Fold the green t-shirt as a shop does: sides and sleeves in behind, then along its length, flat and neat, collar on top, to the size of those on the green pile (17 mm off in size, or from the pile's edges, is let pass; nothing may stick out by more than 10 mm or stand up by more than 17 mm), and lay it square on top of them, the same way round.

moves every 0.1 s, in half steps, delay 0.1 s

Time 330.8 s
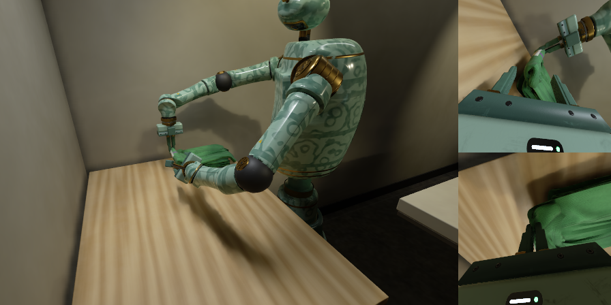C523 R432614519502600495591500541006e493538554 L449612483458521588553427543071e514570383

L484506535
L484506535
L484506535
L484506533
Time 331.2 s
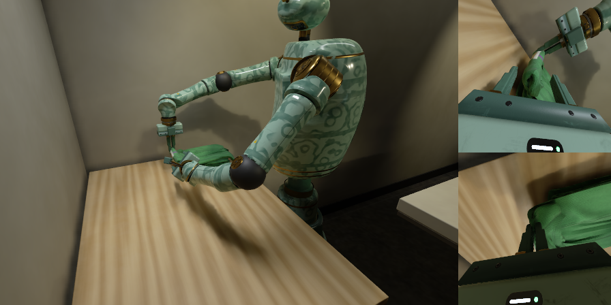C523 R432614519502600495591500541006e493538554 L445614491458520589558431543068e511573392

L486506533
L488506532
L489506528
L492504517
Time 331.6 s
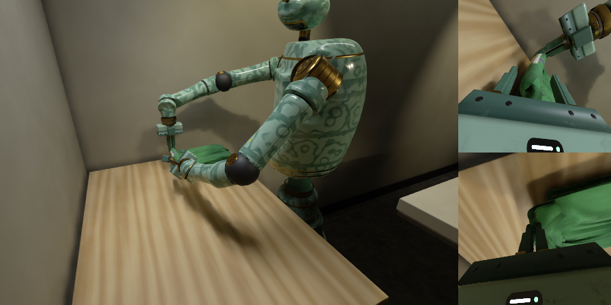C523 R432614519502600495591500541006e493538554 L442615497458520589558431543068e508574397

hold
hold
L502498499
L502498499500500500482
hold
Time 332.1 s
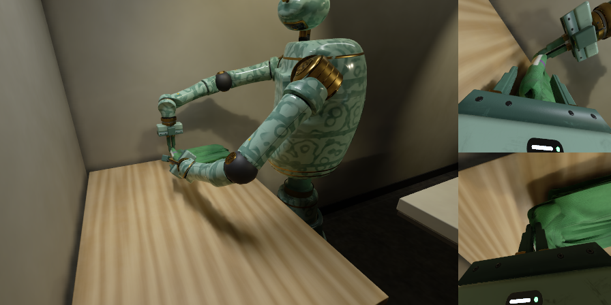C523 R432614519502600495591500541006e493538554 L442615498458520589558431543068e507574400

hold
hold
L500500500500500500483
hold
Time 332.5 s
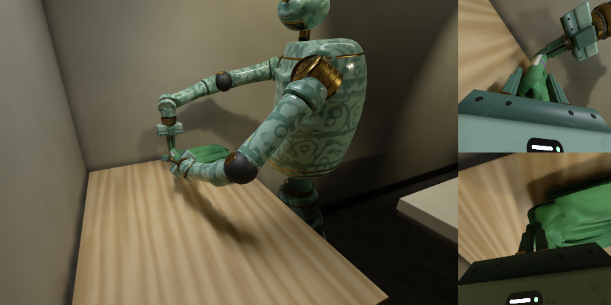C523 R432614519502600495591500541006e493538554 L442615498458520589558431543036e508574400

hold
L502498499500500500490
L502498499500500500490
L502498499500498500492
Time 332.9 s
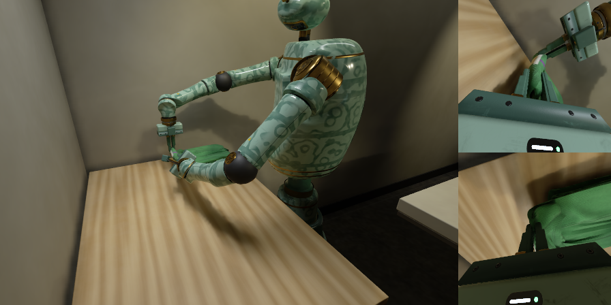C523 R432614519502600495591500541006e493538554 L442615498458520589558431543023e507574399

hold
L500500500500500500500
L500500500
L500500500500500500492
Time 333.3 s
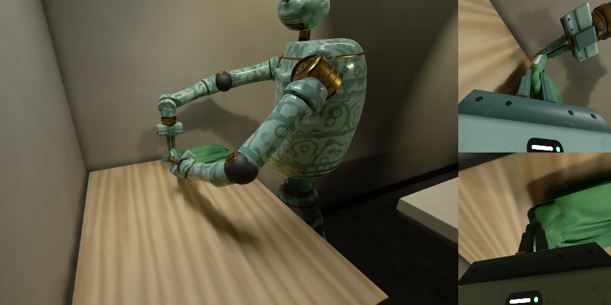C523 R432614519502600495591500541006e493538554 L442615498458520588558431543015e508574400

L502500499500500500492
L502498499500500500495
L502498499500500500495
hold
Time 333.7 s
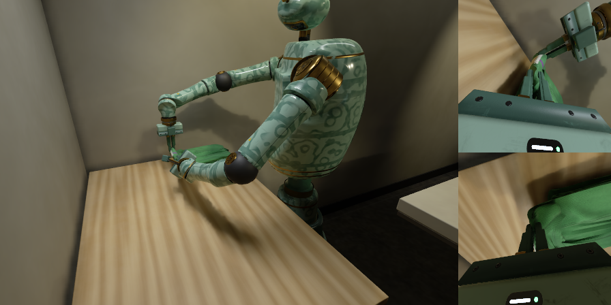C523 R432614519502600495591500541006e493538554 L442615498458520588558431543009e508574399

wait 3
R498498499499500502500 L498498499499502502500
R493498498499500504500 L493498498498502507500
R488500495497500505500 L488498495496502509500
R486500493498500507500 L484496494494502510500
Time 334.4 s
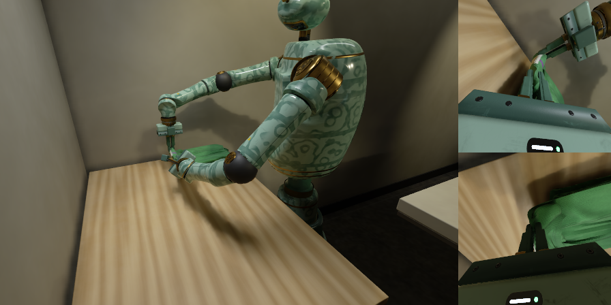C523 R431614519500600494591502541006e493538554 L441615498458520589560433544009e507574400

R484498494496500509500 L482494494493502512500
R481498492496500509500 L481494492493502514500
R480500493494502510500 L479496491493504514500
R479500491495500512500 L477494491493504514500
